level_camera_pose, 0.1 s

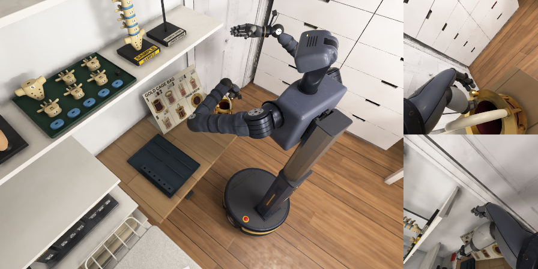R 215 718 1199, -82 4 -57, -56 9 82, 96, tips 15 -12 123, 21 106 124, 4 106 125, -13 107 122, -28 104 102. L 200 1073 1041, -12 99 12, -72 0 -70, 27, tips 15 -26 125, 24 -68 125, 7 -68 125, -10 -41 64, -21 -39 59. Base. Camera 2058, 0 82 57, 100 0 0
R554680550418504443444509582096t500500500i500500500m500500500r500500500l500500500 L550768510488599512428500430027t500500500i500500500m500500500r500500500l500500500 B500500500

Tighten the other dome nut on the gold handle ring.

L550768511484599506464500407027r500500501
